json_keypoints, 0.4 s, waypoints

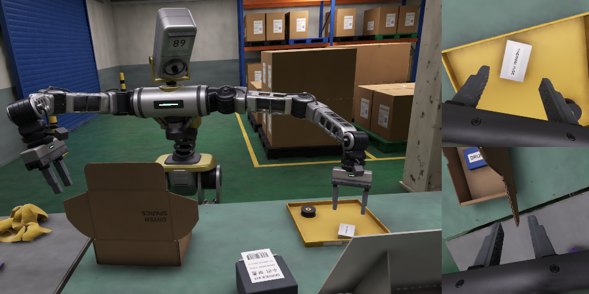R 581 -181 255, -2 26 -97, 100 -1 -3, 35. L 397 618 89, 19 -7 -98, -34 -94 0, 70. Base. Camera 1313 336 587, -95 -11 -30, -10 99 -5
{"right": {"points": [584.0, -212.3, 370.4, 554.1, -180.8, 255.3, 608.8, -181.5, 253.9]}, "left": {"points": [373.7, 626.5, 206.2, 381.6, 575.4, 89.0, 412.0, 659.8, 88.6]}, "base": [0.0, 0.0, 0.000]}

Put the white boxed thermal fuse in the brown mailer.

{"right": {"points": [583.9, -212.2, 370.5, 554.4, -180.7, 255.3, 608.2, -181.3, 254.0]}, "left": {"points": [387.6, 621.0, 138.1, 397.1, 571.9, 20.9, 424.8, 653.0, 20.5]}, "base": [0.1, 0.0, 0.000]}
